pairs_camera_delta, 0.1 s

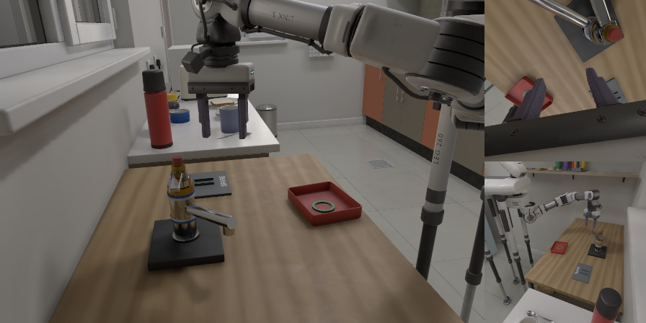R -33 -56 676, 4 94 35, -97 -5 24, 60. Base. Camera 413, -5 -93 -35

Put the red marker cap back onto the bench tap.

position x=+33 y=-5 z=+4 rotation rx=+0.2 ry=+0.1 rz=-0.4 | base forward=+0 left=+0 turn_left=+0.0
